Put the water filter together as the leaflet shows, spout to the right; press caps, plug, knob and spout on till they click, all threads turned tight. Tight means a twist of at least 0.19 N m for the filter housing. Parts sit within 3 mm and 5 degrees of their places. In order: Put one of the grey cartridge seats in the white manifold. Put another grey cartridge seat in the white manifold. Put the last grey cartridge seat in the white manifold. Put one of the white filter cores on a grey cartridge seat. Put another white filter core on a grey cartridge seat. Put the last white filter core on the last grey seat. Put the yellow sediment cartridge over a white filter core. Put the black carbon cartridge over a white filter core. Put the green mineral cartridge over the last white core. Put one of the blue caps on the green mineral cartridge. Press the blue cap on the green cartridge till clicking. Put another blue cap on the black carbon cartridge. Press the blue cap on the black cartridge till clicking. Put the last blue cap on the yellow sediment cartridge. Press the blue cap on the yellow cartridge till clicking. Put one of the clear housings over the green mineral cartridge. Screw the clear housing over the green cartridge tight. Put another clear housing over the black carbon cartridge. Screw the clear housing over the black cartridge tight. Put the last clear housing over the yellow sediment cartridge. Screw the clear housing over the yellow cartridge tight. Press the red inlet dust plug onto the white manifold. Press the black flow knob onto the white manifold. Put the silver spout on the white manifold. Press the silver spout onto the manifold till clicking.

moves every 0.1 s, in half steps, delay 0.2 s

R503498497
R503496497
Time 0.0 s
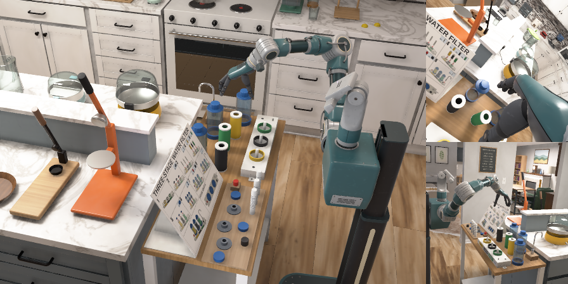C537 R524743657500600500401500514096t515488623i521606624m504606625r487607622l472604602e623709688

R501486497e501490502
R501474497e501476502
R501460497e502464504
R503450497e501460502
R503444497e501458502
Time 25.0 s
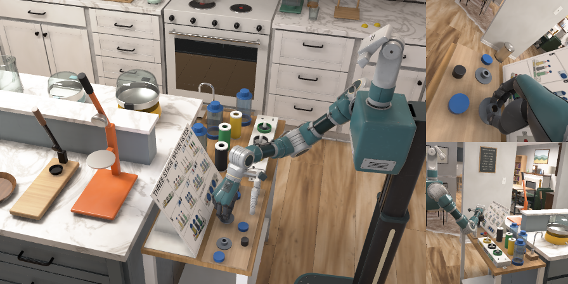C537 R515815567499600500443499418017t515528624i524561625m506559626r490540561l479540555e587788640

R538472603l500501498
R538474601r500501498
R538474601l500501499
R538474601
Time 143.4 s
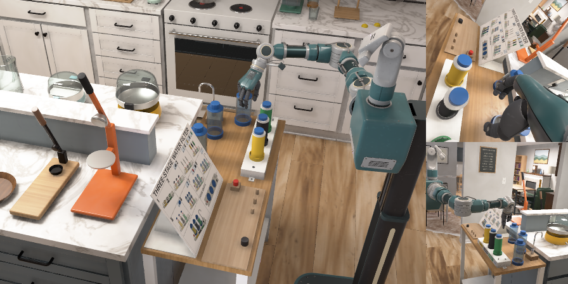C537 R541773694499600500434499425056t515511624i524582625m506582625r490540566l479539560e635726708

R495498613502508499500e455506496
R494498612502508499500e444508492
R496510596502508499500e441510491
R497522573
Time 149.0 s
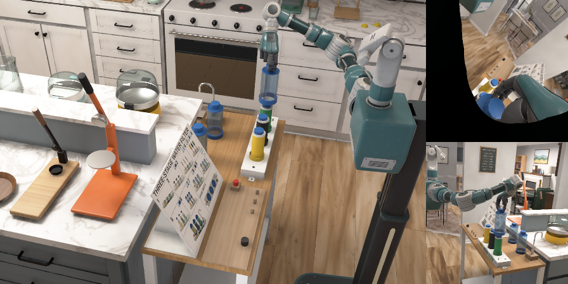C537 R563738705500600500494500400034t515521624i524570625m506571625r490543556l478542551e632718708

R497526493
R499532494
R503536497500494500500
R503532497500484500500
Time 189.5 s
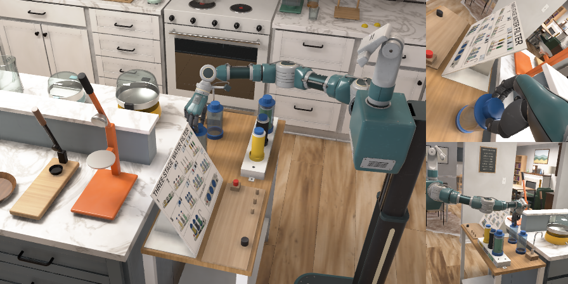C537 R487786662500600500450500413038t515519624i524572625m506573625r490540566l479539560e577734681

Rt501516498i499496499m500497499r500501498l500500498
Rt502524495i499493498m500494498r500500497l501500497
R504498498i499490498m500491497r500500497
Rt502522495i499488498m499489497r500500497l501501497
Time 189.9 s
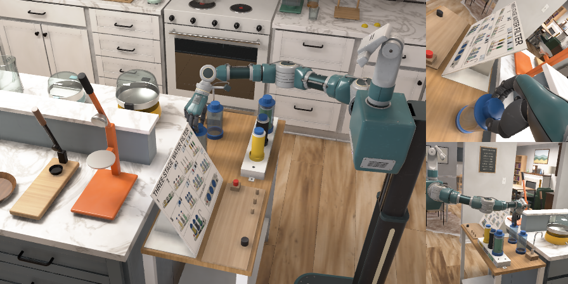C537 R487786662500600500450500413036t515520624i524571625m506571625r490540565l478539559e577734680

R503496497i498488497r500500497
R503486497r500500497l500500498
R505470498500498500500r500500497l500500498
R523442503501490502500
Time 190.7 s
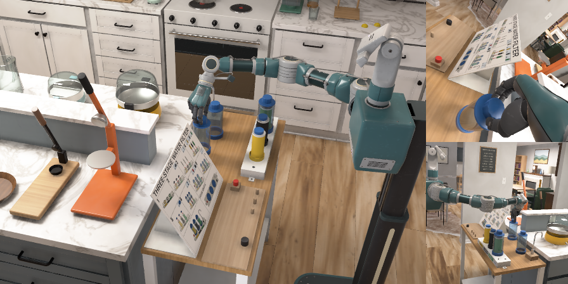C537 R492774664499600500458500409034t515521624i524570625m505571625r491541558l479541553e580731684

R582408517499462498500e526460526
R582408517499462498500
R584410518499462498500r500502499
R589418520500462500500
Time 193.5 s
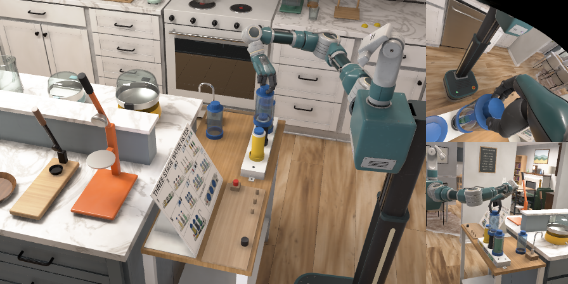C537 R556751679500600499556499417034t514521624i524570625m505571625r490543556l478542551e617714705

R503550497500460500500m501489496e475504493
R504550498500460500500
R503548497501462502500
R504540498501468502500
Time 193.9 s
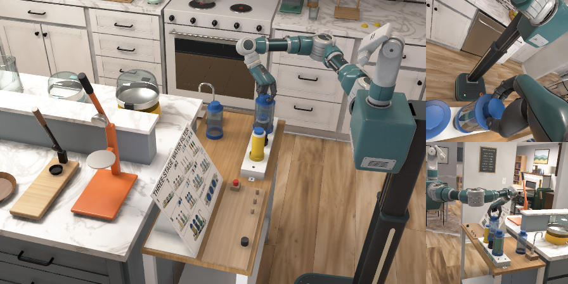C537 R556761679500600498577499436034t514521624i524570625m506571625r490543556l478542551e612715704

R503532497498478501500
R503526497
R501518497500496500500
R501508497
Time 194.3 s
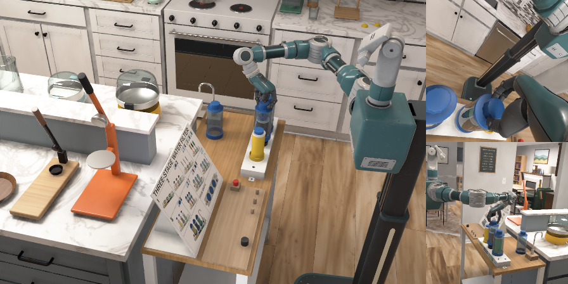C537 R556768679500600498586499449034t514521624i524570625m507571625r490543556l478542551e610717703

hold
hold
R504500498
R502502499
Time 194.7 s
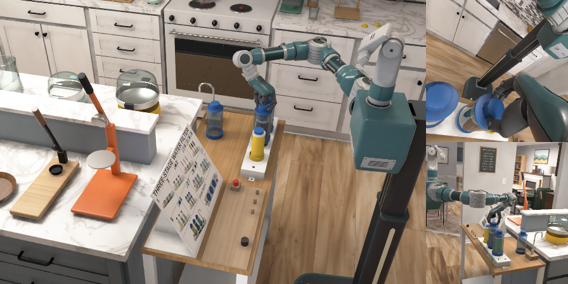C537 R555771679500600498587499450034t514521624i524570625m507571625r490543556l478542551e610718703

R502504499
R501504497500502500500t503522495
R503504497500514500500
R503502497500528500500
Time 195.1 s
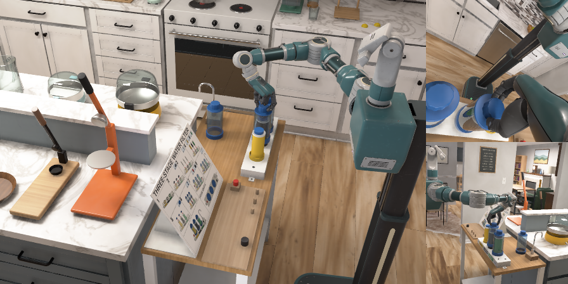C537 R555771680500600498587499450034t514521624i524570625m507571625r490543556l478542551e610718703

R504500498501536502500
R504500498501540502500
R503500497500546500500e527500508
R503500497500556500500
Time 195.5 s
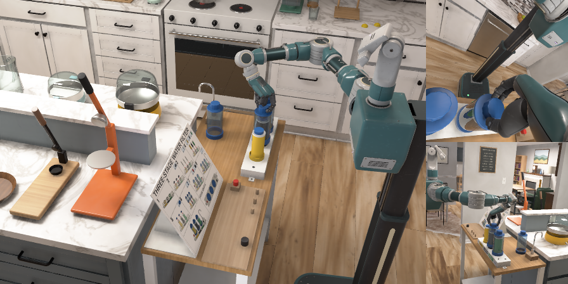C537 R556772680500600498576499435034t515521624i524570625m507571625r490543556l478542551e612719704

R503498497500572500500
R505500496501588502500
R505498496501600502500
R504498498501606502500
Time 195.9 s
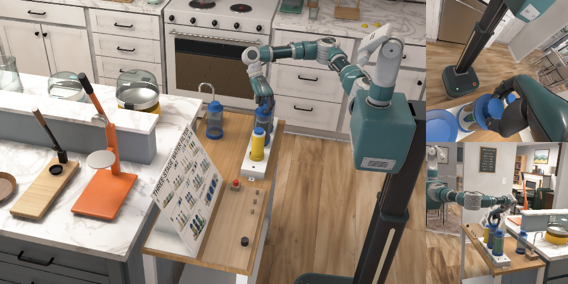C537 R556773679499600499534499406034t515521624i524570625m507571625r490543556l478542551e624720707

R504498498498608501500
R503496497501610502500
R503496497501610502500
R503498497501608502500e587510488
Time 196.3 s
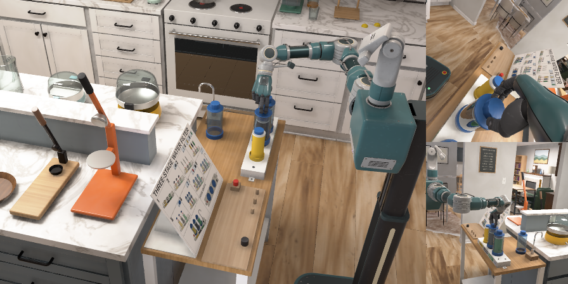C537 R556773679499600500470499405034t514522624i524570625m507571625r490543556l478542551e638721708

R505498496501602502500
R505496496501596502500
R503498497501590502500t505521495m499487496
R502498495501588502500
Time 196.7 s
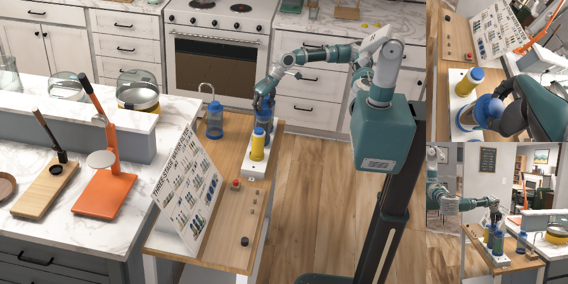C537 R556773679499600501414500449034t513522624i524570625m507572625r490543556l478542551e654723706

R504498494501588502500
R502498495502592499500
R502500495502594499500
R502500495502600499500
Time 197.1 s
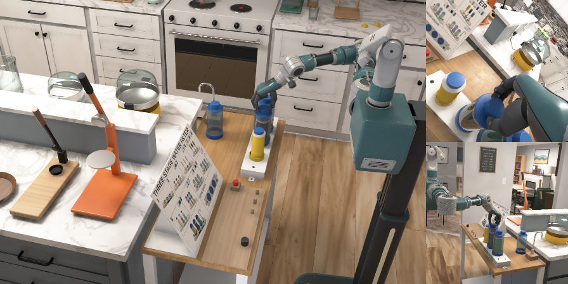C537 R556773679499600501400499508034t515522624i524571625m506572625r490543556l478542551e658722706

R502500495502604499500e402498510
R500500496502608499500t503519495i498486497m500487495
R500500496502610499500
R500500496502610499500
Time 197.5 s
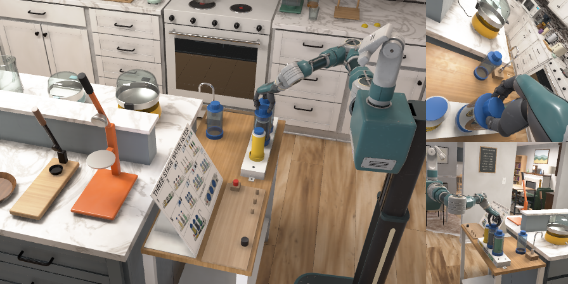C537 R556774679500600501428500570034t516522624i524571625m506572625r490543556l478542551e645722708

R500500496501608497500
R500500496501576497500
R502498495503536497500
R502498495
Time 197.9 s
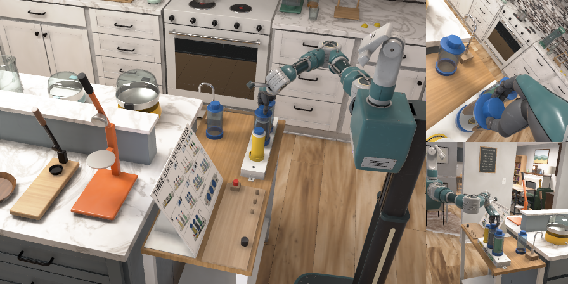C537 R555774679501600500494500600034t515522624i524571625m506571625r490543556l478542551e622724706

hold
hold
R502500495t502513498i499493499m500493498e501488502
Rt500502500i500499500m500499500
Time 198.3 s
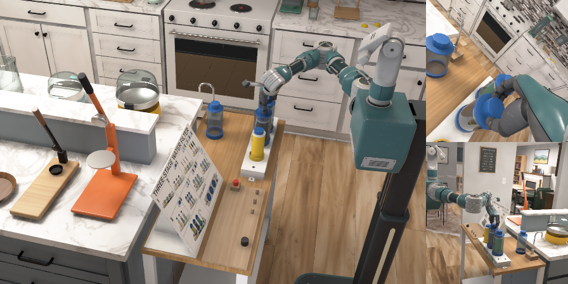C537 R555774679501600501502499600034t515522624i524570626m506571625r490543556l478542551e617724705

Rt500499500i500501500m500501500
R500500496500492500500t500498500i500501500m500501500
R500500496498456501500t500498500i500501500m500501500
R503500497498418501500t500497500i500502500m500501500
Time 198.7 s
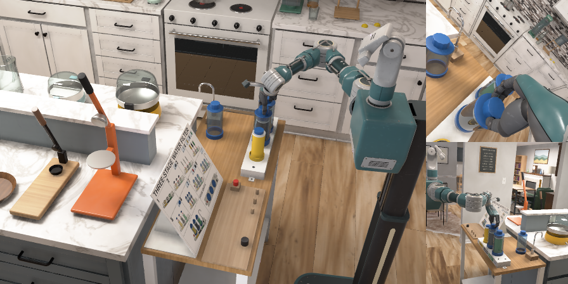C537 R555774679502600501502499600038t515521625i525573626m506574625r490543556l478542551e617722705

R506498498499394503500t500496500i499505500m500503500r500498502l500499502
R506496498501390502500t500497500i499504500m500504500r500499504l500499503
R504496498501388502500m500502500r500498507l501498506
R501496497500390500500l500499504
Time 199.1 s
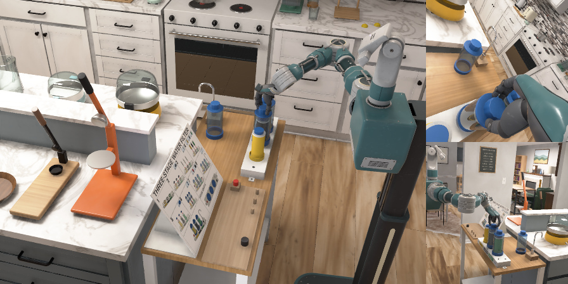C537 R555774679501600500449500586044t515517625i524576626m506576626r490542557l478541552e630722708

R502496499501394502500m500499500r500500504l500500502
R502496499499400503500r500500502l500500502
R502498499499406503500r500500502
R502498499498410501500
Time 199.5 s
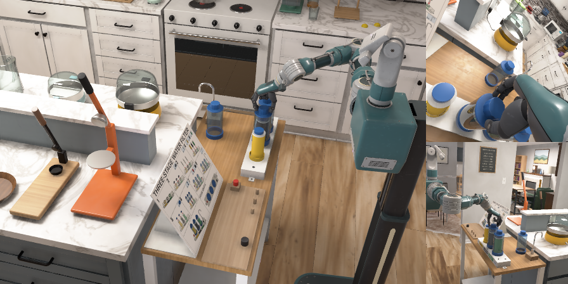C537 R556774679501600501404501529046t515516625i524577626m506578626r490541563l478540556e652721707

R502498499498410501500r500499501l500500502e504504500
R499498498498410501500r500499501
R499498498498408501500
R501498497500402500500l501499501
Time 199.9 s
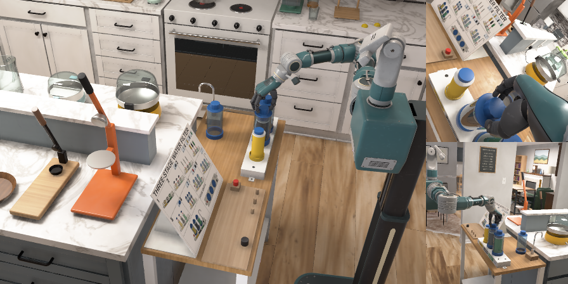C537 R556773679500600500406500467046t515516625i524577626m506577626r490540565l478540559e657721706

R501498497500396500500
R501500497500390500500
R501500497500388500500e407498506
R503500497500388500500
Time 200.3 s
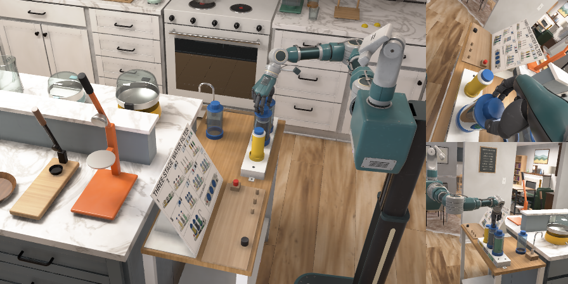C537 R556773679500600500448500415046t515516625i524577626m506577626r490540566l479539560e648722708

R503500497499390498500
R504502498501390497500
R502500499502388499500
R502500499502388499500
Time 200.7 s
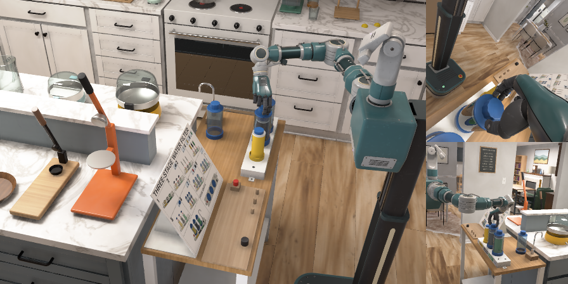C537 R556773679499600499522499402046t515516625i524577626m506577626r490540566l479539560e629722708

R504500498502392499500
R504500498504424498500
R504500498504464498500
R502500499
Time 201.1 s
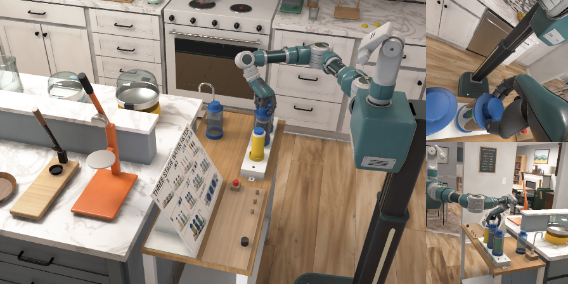C537 R556773679499600498582499443046t515516625i524577626m506577626r490540566l479539560e613724704

Re494474501
R501498497
hold
hold
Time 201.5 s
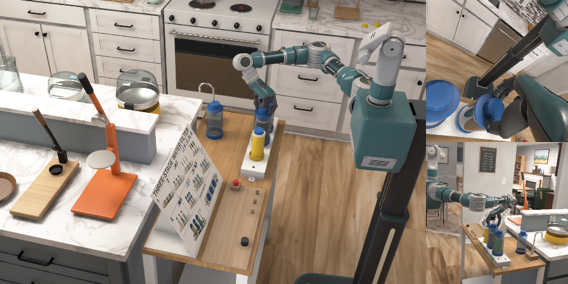C537 R556774680500600499586499449046t515516625i524577626m506577626r490540566l479539560e610723703

hold
hold
R504500498
hold
R502500499
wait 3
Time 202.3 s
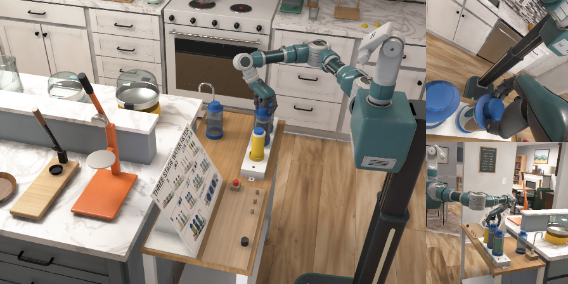C537 R556774680500600500586500449046t515516625i524577626m506577626r490540566l479539560e610721703

Rt500505500i500494500m500495500
R503498497500502500500m500494500
R503498497500504500500t500505500i500493500m500494500
R503498497500506500500t500500499i500493500m500494500
R501500497500508500500t500501499i500498499m500499499
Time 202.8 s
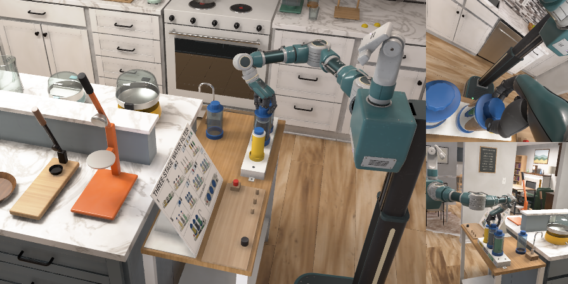C537 R556774680500600500586500449039t515519625i524573626m506573626r490540566l479539560e610721703

R501500497500516500500t501510498i500495498m500496498r500500499l500500499
R501500497501552502500t502519497i499492498m500493497r500500497l500500497
R501498497501592502500t502520496i499491498m500491497l501500497
R504498498501614502500t501516497r500500497
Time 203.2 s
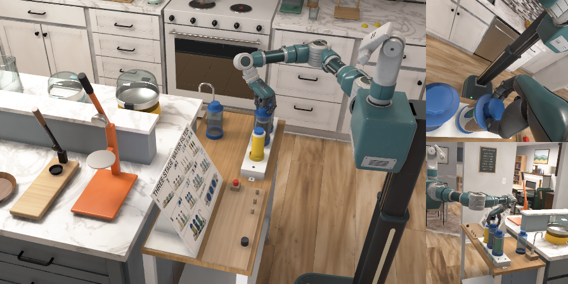C537 R556774680501600499583499444037t515519624i524570625m506572625r490540566l479539560e611721703

R503498497500618500500t501514497m499492498r500500497l501501497
R503496497500620500500t502516497m499491498
R503498497501620502500t503519496i498490498m499490497r500500497l500500498
R503498497501620502500t503521495i498489497m500488496r500500497l500500498
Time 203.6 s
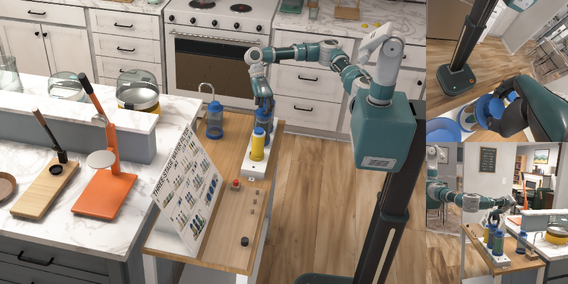C537 R556774679500600500527500404035t514521624i524570625m506572625r490540562l479539556e625722707

R501498497501618502500l500500498e605498496
R501498497499612503500i498488497r500501498l500501498
R501496497502606504500
R501496497501598502500
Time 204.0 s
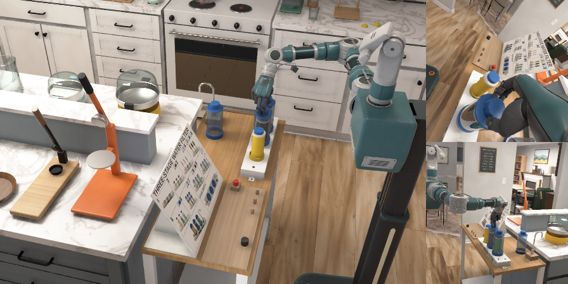C537 R556774679501600500447501415034t515522624i524570625m506572625r490540559l479540553e645721708

R501498497501590502500r499501499l500501499
R503498497501586502500
R503498497503586501500t503519496i499489498m500490497r500501499
R503498497502588499500t503519495r500502499l500501499
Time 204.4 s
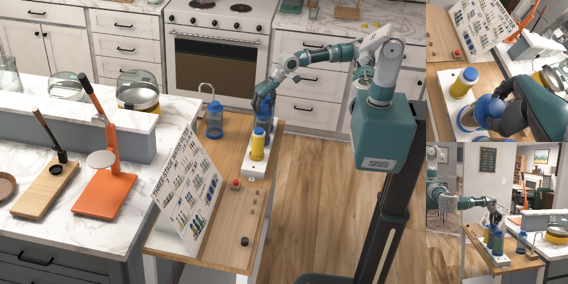C537 R556774679500600500405500468034t515522624i524570625m506572625r490541557l479541552e657720706

R501498497500590500500t503520495i498488497m499488496
R501500497500600500500m499488496
R501500497502608499500
R501500497502616499500
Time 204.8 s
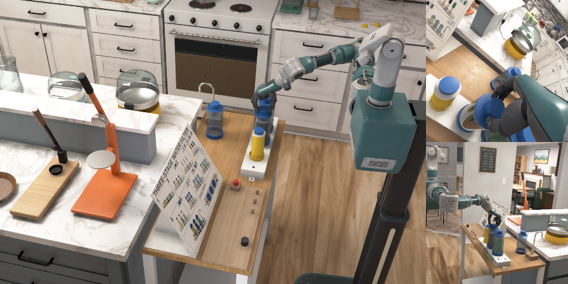C537 R555774679500600500404500527034t515522624i524570626m506572625r490543556l478542551e655720706

R502500499502620499500
R502500499501620497500e368500492
R502500499501612497500
R503498497503574497500
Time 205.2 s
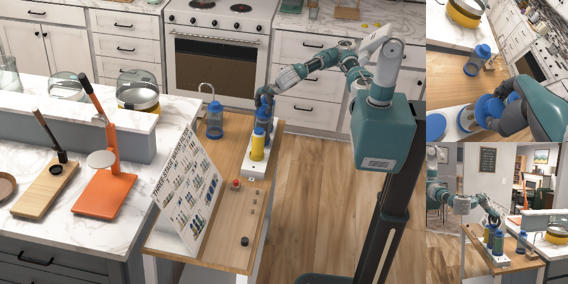C537 R555774679499600500450500587034t516522624i524570626m506571625r490543556l478542551e634725708

R503498497501532497500
hold
Rt501515497i499492498m500493498
Rt501516497
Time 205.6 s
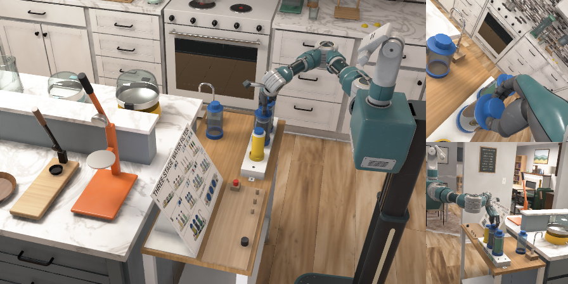C537 R555775679500600500501500600034t515521624i524570625m506571625r490543556l478542551e618724706

R503498497t500508499i499496499m500496499
Rt500501500i500499500m500499500
Rt500499500i500501500m500501500
Rt500499500i500501500m500501500
R503500497500478500500t500498500i500502500m500502500
R503500497500438500500t500497500i500502500m500502500
